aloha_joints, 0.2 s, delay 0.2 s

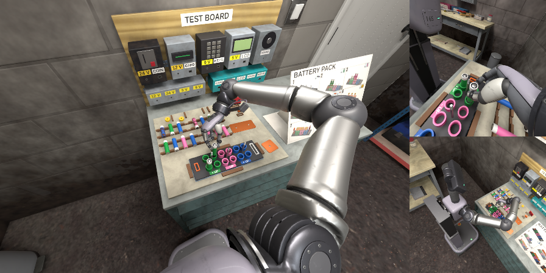R joints 122 62 47 95 -28 -84 -56, 376 -192 947, -56 4 -83, 9 100 -1, 6, tips 13 26 105, 13 52 106, 5 37 56, -8 35 50. Torso joints 720. Base. Head -25 52. Camera 119 -34 1386, 56 -26 -79, -42 -91 0
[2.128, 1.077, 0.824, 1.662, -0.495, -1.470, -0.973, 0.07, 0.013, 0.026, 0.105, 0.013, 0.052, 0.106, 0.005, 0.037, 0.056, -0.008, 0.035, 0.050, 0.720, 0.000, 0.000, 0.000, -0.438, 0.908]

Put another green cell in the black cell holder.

[2.103, 1.071, 0.823, 1.644, -0.469, -1.471, -0.985, 0.00, 0.014, 0.033, 0.103, 0.014, 0.045, 0.104, 0.005, 0.037, 0.057, -0.008, 0.035, 0.050, 0.720, 0.000, 0.000, 0.000, -0.438, 0.908]
